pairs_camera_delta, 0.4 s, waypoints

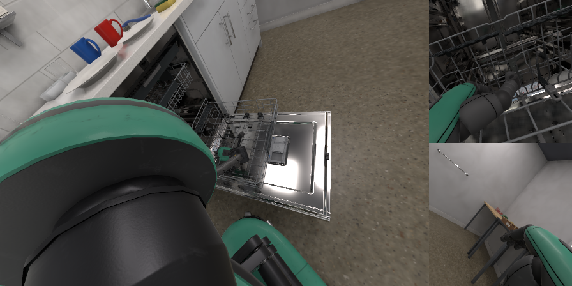R 528 -52 -134, 71 -3 71, 25 -93 -28, 96, tips 15 -12 123, 21 106 124, 4 106 125, -13 107 122, -28 104 102. L 74 57 887, 22 16 96, 96 13 -24, 7, tips 74 -81 76, 21 -103 125, 3 -104 126, -13 -106 122, -29 -103 103. Base. Head 59 40. Camera 1005, -41 -52 -75

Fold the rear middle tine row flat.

R: position x=+0 y=+0 z=+0 thumb thumb_x=+0 thumb_y=+0 thumb_z=+0 ring ring_x=+0 ring_y=+0 ring_z=+0 | L: position x=-21 y=+4 z=+0 rotation rx=+0.1 ry=+0.0 rz=+0.4 grip=+5 thumb thumb_x=-1 thumb_y=+0 thumb_z=+0 index index_x=+0 index_y=-2 index_z=-1 middle middle_x=+2 middle_y=-7 middle_z=-2 ring ring_x=+0 ring_y=-2 ring_z=+0 little little_x=+0 little_y=-1 little_z=+0 | base forward=+0 left=+0 turn_left=+0.0
